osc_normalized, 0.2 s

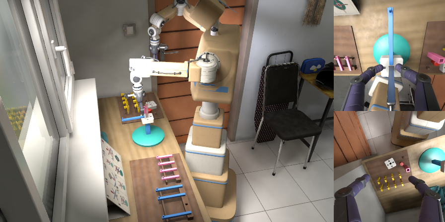R 406 -242 349, 0 1 -100, -12 99 1, 90, tips 0 -53 146, 0 53 147. L 402 126 208, -8 0 -100, 45 -89 -4, 27, tips 0 22 146, 0 -22 146. Base. Camera -56 1467 1177, 18 -80 -57, -98 -22 -1

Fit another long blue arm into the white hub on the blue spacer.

[0.000, 0.000, 0.000, 0.000, 0.000, 0.000, -0.44, 0.000, 0.000, 0.000, 0.000, 0.000, 0.000, -0.054, 0.213, 0.091, -0.010, 0.018, -0.007, 0.57, 0.000, 0.000, 0.000, 0.000, 0.000, 0.000, 0.000, 0.000, 0.000]
